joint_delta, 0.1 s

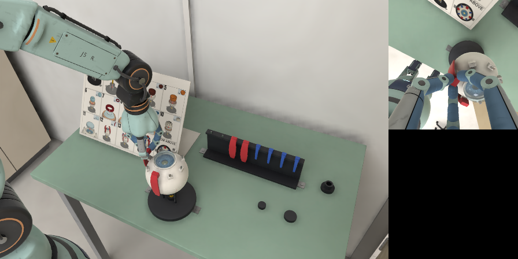R joints 19 3 126 6 44 67, 326 -104 1009, 0 3 -100, 1 -100 -3, 11, tips 0 -7 145, 14 7 146, -15 8 146. Torso joints 276. Base. Camera -121 -520 1646, 62 36 -70, 45 -89 -6

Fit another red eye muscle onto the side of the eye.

R506504497509504488489t500503499i486498493m512497495
